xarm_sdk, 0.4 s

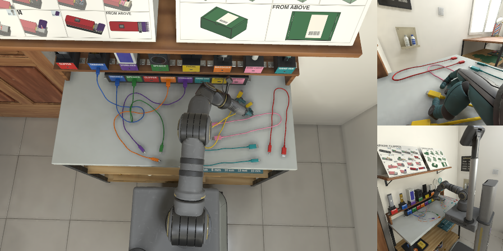R 524 -234 7, 42 -59 -69, -81 -58 0, 14, tips 14 20 91, 14 58 91, 5 36 63. Base. Camera 86 -4 1145, 29 1 -96, 2 -100 0
arm.set_servo_cartesian([523.6, -234.2, 6.9, -179.9, -46.1, -54.6])
arm.set_gripper_position(153)
arm.move_thumb(13.8, 20.3, 90.7)
arm.move_index(14.2, 58.5, 91.3)
arm.move_middle(5.3, 36.3, 62.9)
base.move(0.0, 0.0, 0.0)

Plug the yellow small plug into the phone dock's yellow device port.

arm.set_servo_cartesian([525.1, -236.8, -2.6, -179.8, -46.2, -54.6])
arm.set_gripper_position(152)
arm.move_thumb(13.9, 20.4, 91.1)
arm.move_index(13.6, 58.6, 91.5)
arm.move_middle(5.3, 36.3, 63.0)
